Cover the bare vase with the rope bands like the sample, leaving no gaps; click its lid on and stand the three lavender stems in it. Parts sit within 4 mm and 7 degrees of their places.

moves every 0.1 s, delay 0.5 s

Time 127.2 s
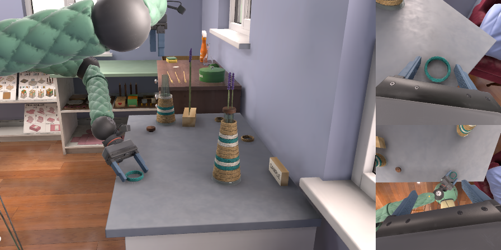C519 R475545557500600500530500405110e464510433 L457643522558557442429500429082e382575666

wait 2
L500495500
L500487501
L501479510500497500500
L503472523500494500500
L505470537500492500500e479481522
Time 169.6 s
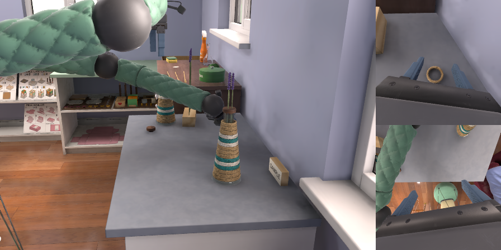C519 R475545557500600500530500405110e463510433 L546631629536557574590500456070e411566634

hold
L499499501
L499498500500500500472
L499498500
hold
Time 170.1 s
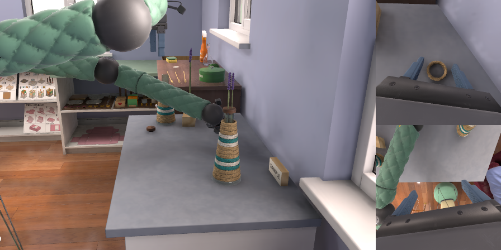C519 R475545557500600500530500405110e463510433 L546641628536557574590500456070e412572631

hold
L498497500
L498489500
L495480502
L487469506e495486512
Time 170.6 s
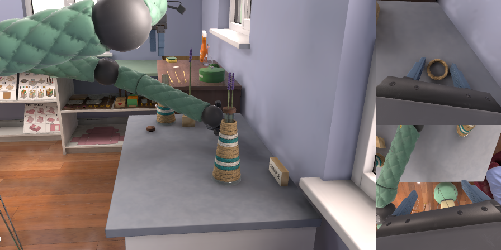C519 R475545557500600500530500405110e463510433 L546642629536557574590500456062e412572630

L477463510
L468457514
L464457515
L462456517500500500500
L463458516
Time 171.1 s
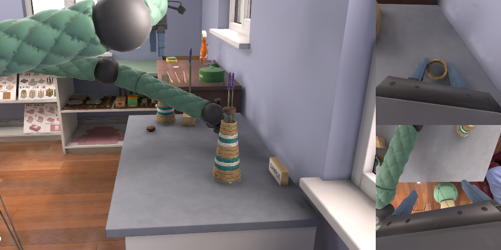C519 R475545557500600500530500405110e463510433 L545639629536557574590500456050e411570632

L463458515e477482528
L462456514e476479527
L462456513
L462457513
L461457516
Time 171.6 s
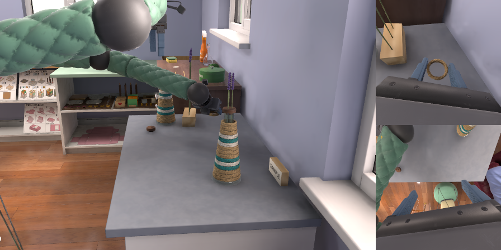C519 R475545557500600500530500405110e463510433 L532620635537557573590500455050e399559653

L461461518
L460463523500500500500
L459469527
L461476531e463491523
L463482533e463492520
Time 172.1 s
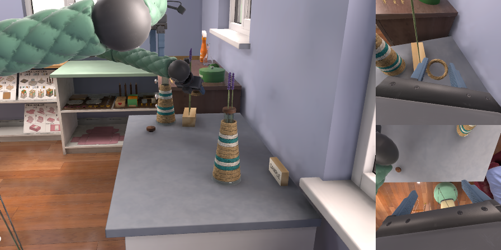C519 R475545557500600500530500405110e463510433 L511597644537557573589500455050e384547670

L468489530
L473494525
L480497519
L484500515
L488501511
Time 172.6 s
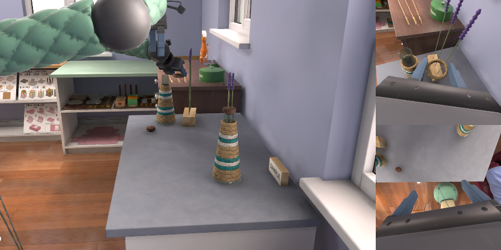C519 R474545558500600500530500405110e463510433 L493582655537557573589500455050e363540684

L492500507
L495500503
L497499501
hold
hold
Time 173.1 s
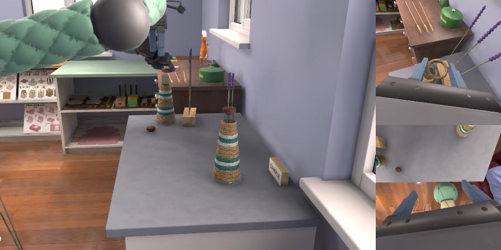C519 R475545557500600500530500405110e463510433 L479579670537557573589500455050e348539691

hold
hold
hold
L500498497
hold
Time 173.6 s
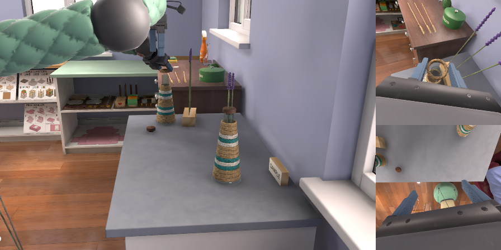C519 R475545558500600500530500405110e463510433 L476579672537557573589500455050e345539693

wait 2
L499504499
L499511499
L499520499
L499524499
L499524499e507511497
L499519498e507508497
L499512498e507506497
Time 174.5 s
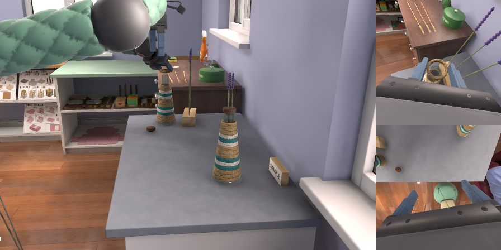C519 R475545558500600500530500405110e463510433 L477579672537557573589500455050e345539692

L499508498500501500517e507507497
L500502499e505505498
L499499499500500500500e505504498
L499497499e508500497
Re502508506 Le507502497
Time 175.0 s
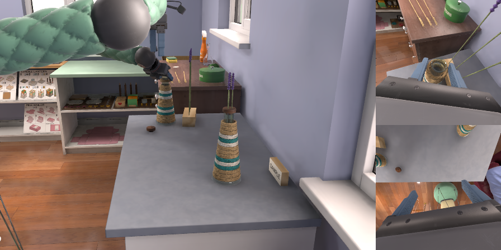C519 R475545558500600500530500405110e463509433 L477591672537557573589500455050e346543692

hold
hold
hold
hold
L496493493
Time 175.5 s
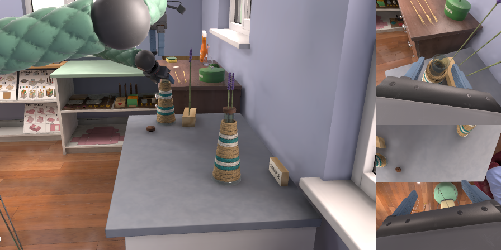C519 R475545558500600500530500405110e463510433 L476594672537557573589500455067e346544692

L493489486500501500500
L491493479500504500500
L489503477500508500500
L489517475500513500500
L489527475500517500500
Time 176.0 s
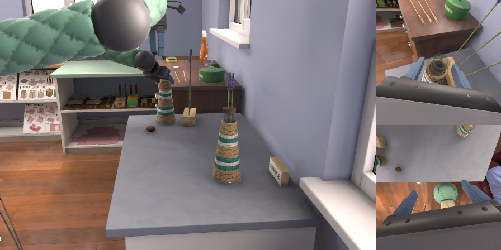C519 R475545558500600500530500405110e464510433 L476594672537557573589500455067e346544692

L490534475500519500500
L490535476500520500500e485512504
L490535476500520500500e486512503
L490535476500520500500e486512503
L490535475500519500500e488514502
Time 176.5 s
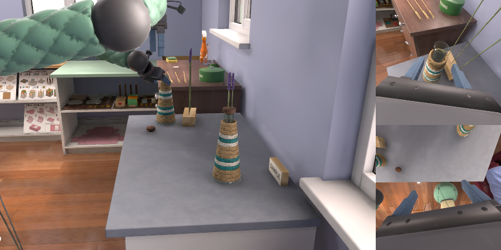C519 R474545557500600500530500405110e464510433 L472595663545557569584500446067e343545693

L490532478500517500500e489513502
L491527481500515500500e492510501
L492523484500513500500e494507501
L494517487500510500500
L496513489500508500500
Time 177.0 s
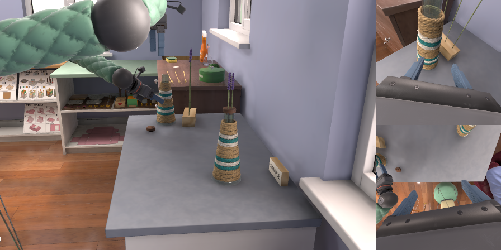C519 R475545558500600500530500405110e464510433 L467614650565557550560500420067e333551696

L497508492500506500500
L497506495500504500500
L498503496
L499500497500501500500
hold
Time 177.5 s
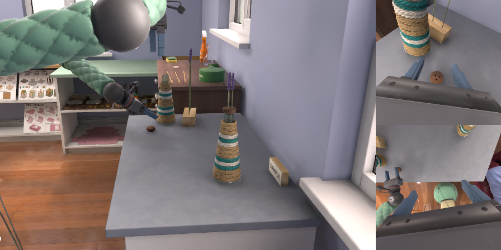C519 R475545558500600500530500405110e464511433 L463628642575557532539501408067e327555697

hold
hold
L499506499
L500515499
L500521499
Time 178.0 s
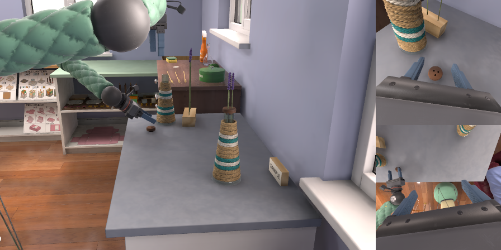C519 R475545558500600500530500405110e464511433 L462631639577557527533500406067e326556697

L500522498
L499517498
L499510499
hold
L499500499
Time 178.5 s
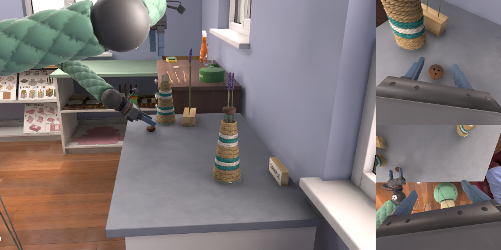C519 R474545558500600500530500405110e464511433 L462635639577557527533500405067e326557697

hold
L500499499500500500465
hold
hold
hold
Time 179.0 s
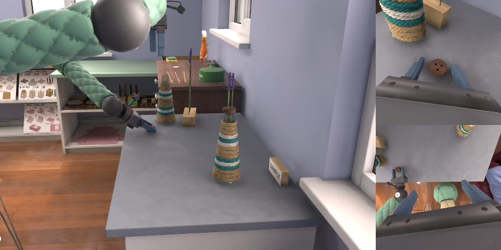C519 R475545558500600500530500405110e464511433 L462642639577557527533500405067e328561696

hold
hold
L499493499
L499484499
L501471502500496500500
L503459507500489500500e511487499
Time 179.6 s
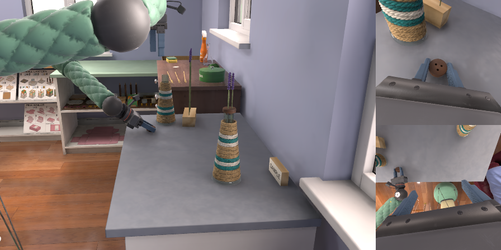C519 R475545558500600500530500405110e464511433 L462643639577558527533500405041e328561696

L505452510500484500500e517484498
L506450511500481500500
L507451513500479500500
L507450514501479500500
L508449516501479500500
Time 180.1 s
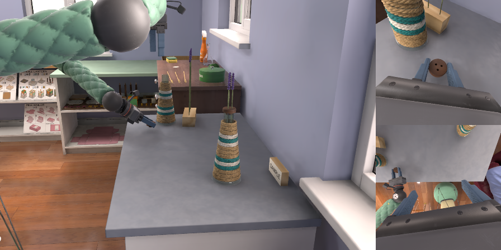C519 R475545558500600500530500405110e464511433 L462637639577557528534500406041e327559697

L508447517500480500500e526485493
L508448517500480500500e527484492
L508451518501480500500e528485491
L507458517501482500500e526489491
L505466515500485500500e520491493
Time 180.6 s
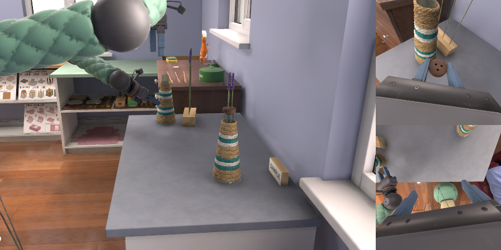C519 R475545558500600500530500405110e464511433 L466610647562557553565500424041e335552696

L504473513500488500500
L503480510501491500500
L502486507501493500500
L501492504500495500500
L500494502500496500500
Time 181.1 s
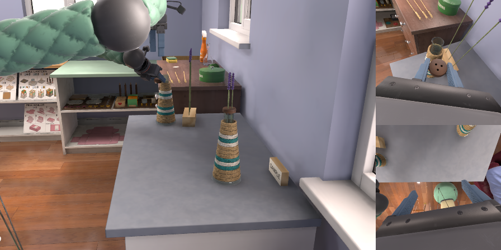C519 R475545557500600500530500405110e464510433 L470587657541557571586500450041e346543692

L500496500
hold
hold
L499498499
hold
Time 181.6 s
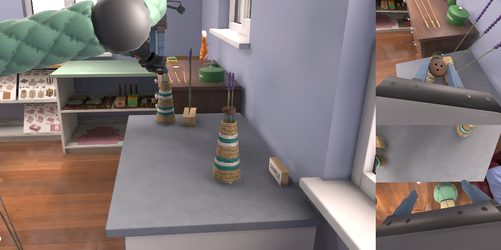C519 R475545558500600500530500405110e464511433 L472580661531558576593500462041e350540691

hold
L502498507
L506498517
L508499523
L508502524
L505507515
L502511506
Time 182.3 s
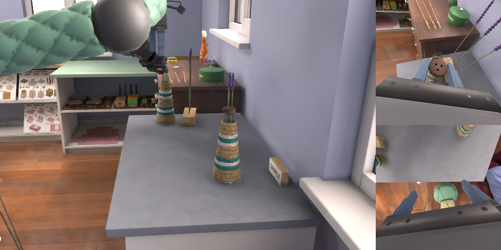C519 R475545558500600500530500405110e464511433 L472579662530557576593500463041e351540690

L500509499
L500505499
L499503498
L499502498
L499504498
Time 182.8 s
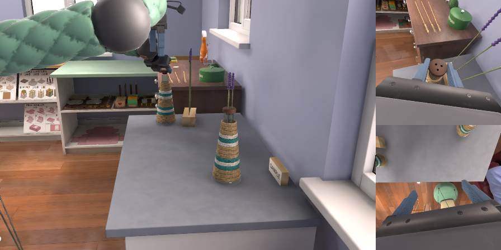C519 R475545558500600500530500405110e464511433 L476582672530558576593500463041e349541691

L499505499
hold
L499505498
hold
hold
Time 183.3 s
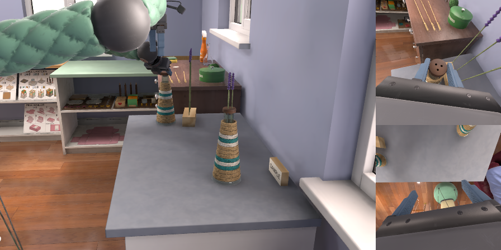C519 R474545557500600500530500405110e464511433 L476584672530557576593500463041e349542691

L499501498e505501498
L499499498499500501517e505499498
L499498498e505500498
Le505502498
hold
L498496497
L496493492
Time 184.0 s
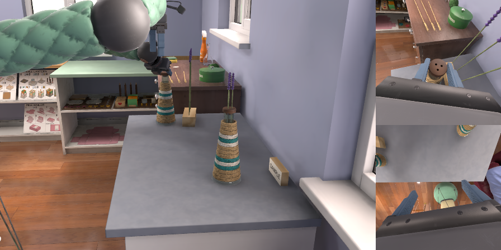C519 R475545558500600500530500405110e464511433 L476585672530557576593500463041e349542691

L495489486501500499500
L498486483503502499500
L502485481505503498500
L508488484509505496500
L513491486512507494500
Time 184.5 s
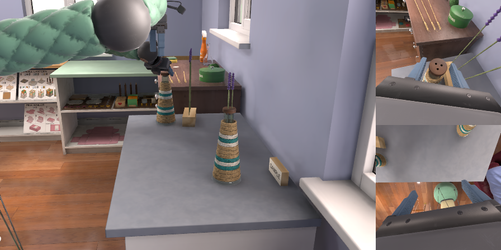C519 R475545557500600500530500405110e464510433 L476584671530558576593500463058e349542691

L517493489514508494500
L521492490515507493466
L524492490515506492500e523501490
L526493489514506492500e525501488
L526494489512505493500e525502488
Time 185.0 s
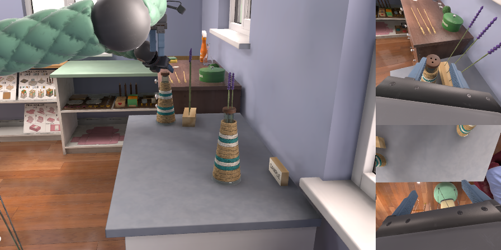C519 R475545557500600500530500405110e464510433 L477579664537549579591500458058e351540690

L526495490509504494500
L522496491507503495500
L518496493506503496500
L513497494505502497500
L509497496
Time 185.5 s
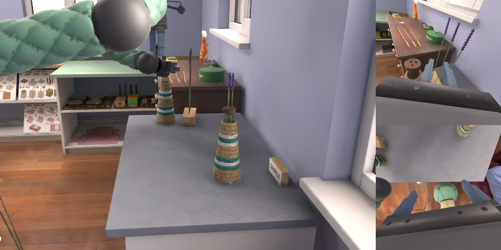C519 R475545558500600500530500405110e464510433 L488576659550525583586500449024e359540686

L505497496502501499500
hold
hold
hold
L503498503
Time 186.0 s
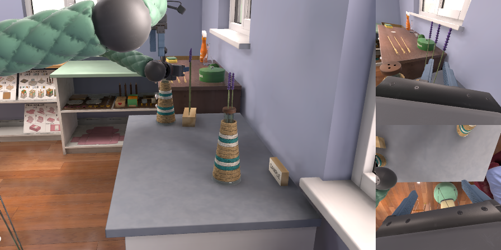C519 R475545558500600500530500405110e464510433 L499575656556510583583500444024e367541682

L507498508
L509498511
L508498510
L506498508
L503498505
hold
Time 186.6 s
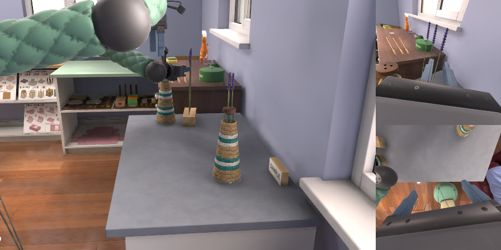C519 R474545558500600500530500405110e464510433 L501575656556508582582500443024e368541681

hold
L499498499499500500476
hold
hold
hold
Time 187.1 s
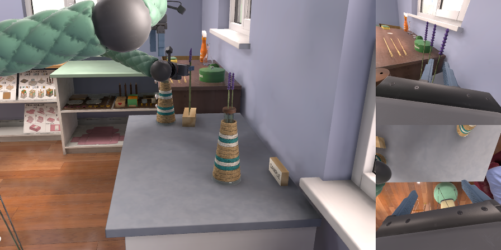C519 R475545558500600500530500405110e464510433 L505575661556509582583500444024e369541681

L499497498
L499489498
L500478498
Re502505505 L500462498e503485498
L499451498e502479498
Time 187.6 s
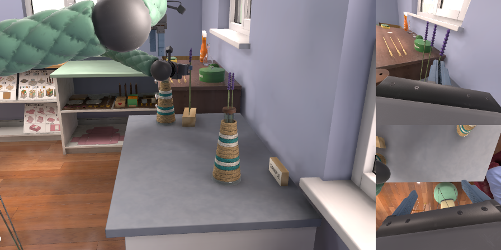C519 R475545558500600500530500405110e464510433 L505575661556509582583500444003e369541681

Re501502506 L498443499
L496441500500501500500
L494440501
L489441502501502500500
L483443505501503500500
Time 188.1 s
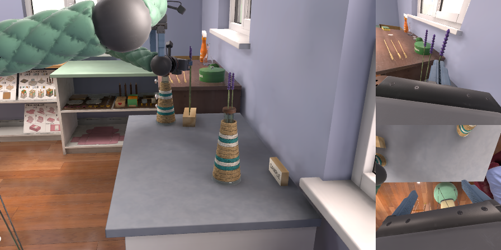C519 R475545558500600500530500405110e464510433 L505570661556509582583500444002e368537681

L476447507500505500500e476484510
L470449509500505499500e470485512
L467453509500505499500e468488512
L467458509501505500500
L469462508501505500500
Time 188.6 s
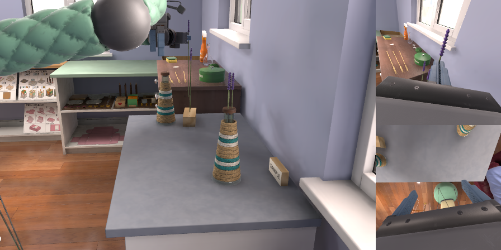C519 R475545558500600500530500405110e463510433 L503538662558509581582500442002e363525683

L472471506500504500500
L477481505500503500500
L484496503
L492507501500501500500
L497511499
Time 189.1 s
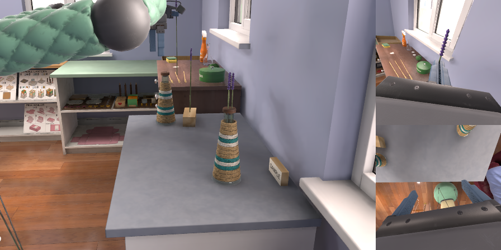C519 R474545558500600500530500405110e463510433 L488514667564509576576500435002e344517691

L499509499
L499505498
L499501498
hold
hold
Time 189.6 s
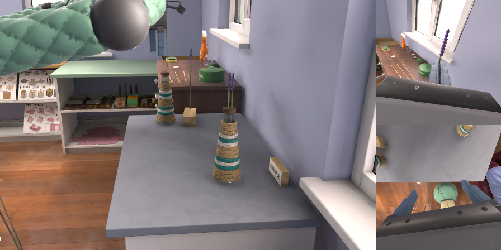C519 R474545557500600500530500405110e463510433 L478507670568509573573500432002e333517695

L499498499
hold
hold
L498501498
L497505498
